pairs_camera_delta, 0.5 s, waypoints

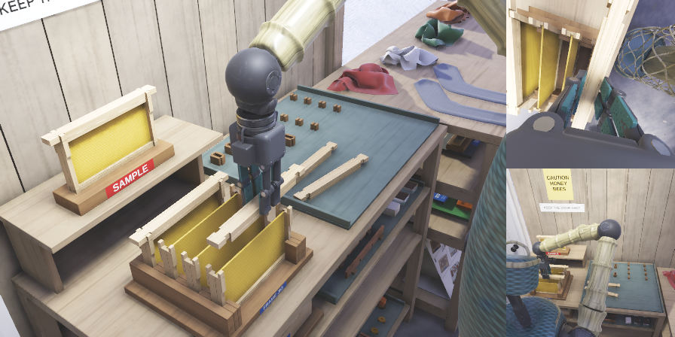R 14 50 902, 6 83 55, 80 29 -53, 25. Base. Camera 1614, -5 -84 -55

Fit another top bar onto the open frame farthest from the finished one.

position x=-16 y=+38 z=+0 rotation rx=-0.4 ry=-0.5 rz=-0.1 grip=-25 | base forward=-1 left=+0 turn_left=+0.0
